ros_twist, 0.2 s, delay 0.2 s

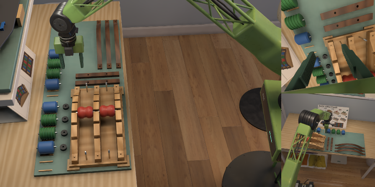R 979 -104 942, -1 0 -100, -98 -18 1, 66. Base. Camera 605 1011 2001, 5 -68 -73, -100 -9 1

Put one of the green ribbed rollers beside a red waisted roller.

twist: {linear: {x: 0.158, y: -0.167, z: -0.012}, angular: {x: 0.00, y: 0.00, z: 0.00}}
gripper: {position: 0.066}
cmd_vel: {linear: {x: 0.000, y: 0.000}, angular: {z: 0.00}}
